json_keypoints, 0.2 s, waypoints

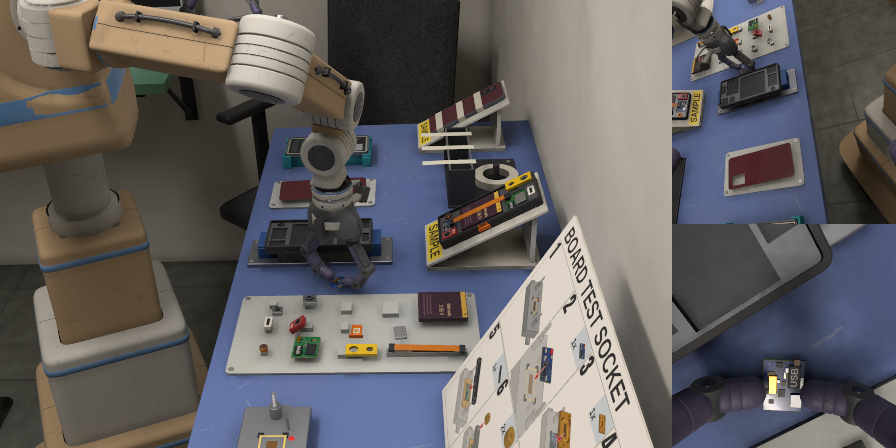R 342 -359 3, 0 0 -100, 54 -84 0, 18, tips 0 -18 130, 0 17 130. L 297 66 301, -10 -74 -67, -83 43 -35, 126, tips 0 75 146, 0 -74 147. Base. Camera -22 -1456 800, 27 81 -51, 93 -35 -6
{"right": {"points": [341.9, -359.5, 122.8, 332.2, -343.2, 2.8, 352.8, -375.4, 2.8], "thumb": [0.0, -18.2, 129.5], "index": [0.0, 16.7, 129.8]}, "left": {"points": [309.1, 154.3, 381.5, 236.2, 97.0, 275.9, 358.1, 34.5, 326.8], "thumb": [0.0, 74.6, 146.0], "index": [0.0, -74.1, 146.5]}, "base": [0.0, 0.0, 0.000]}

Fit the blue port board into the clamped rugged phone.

{"right": {"points": [341.0, -357.9, 140.9, 335.7, -347.4, 20.9, 347.4, -367.8, 20.9], "thumb": [0.0, -13.7, 128.0], "index": [0.0, 11.2, 128.3]}, "left": {"points": [308.9, 154.5, 381.5, 236.1, 97.2, 275.9, 358.0, 34.7, 326.9]}, "base": [-0.1, -0.1, 0.000]}
